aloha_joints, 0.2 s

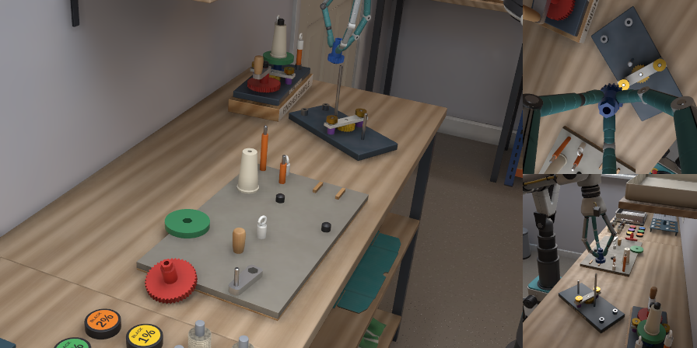R joints 106 72 -85 65 -92 96 -6, 583 -571 233, 20 2 -98, -98 2 -19, 18, tips 0 -15 198, 12 8 199, -15 8 199. Torso joints 316. Base. Camera 60 949 746, 37 -80 -47, -89 -44 6
[1.852, 1.262, -1.479, 1.140, -1.602, 1.674, -0.102, 0.10, 0.000, -0.015, 0.198, 0.012, 0.008, 0.199, -0.015, 0.008, 0.199, 0.316, 0.000, 0.000, 0.000]

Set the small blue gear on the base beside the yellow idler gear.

[1.834, 1.262, -1.474, 1.014, -1.617, 1.651, -0.237, 0.02, 0.000, -0.006, 0.195, -0.003, 0.001, 0.194, 0.000, 0.000, 0.193, 0.316, 0.000, 0.000, 0.000]
